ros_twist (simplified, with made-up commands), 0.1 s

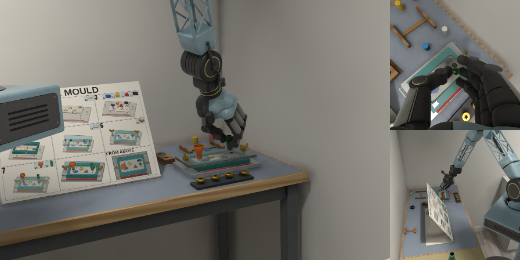R 816 -186 892, 56 -4 -83, 0 -100 5, 11, tips 0 -17 175, 30 13 177, 0 18 178, -30 13 177. Camera -428 -617 1198, 90 39 -21, 39 -92 -5

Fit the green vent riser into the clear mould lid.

twist: {linear: {x: 0.032, y: -0.005, z: -0.004}, angular: {x: 0.00, y: 0.00, z: 0.00}}
gripper: {position: 0.000}
thumb: {thumb_x: 0.000, thumb_y: 0.000, thumb_z: 0.000}
index: {index_x: 0.000, index_y: 0.000, index_z: 0.000}
middle: {middle_x: 0.000, middle_y: 0.000, middle_z: 0.000}
ring: {ring_x: 0.000, ring_y: 0.000, ring_z: 0.000}
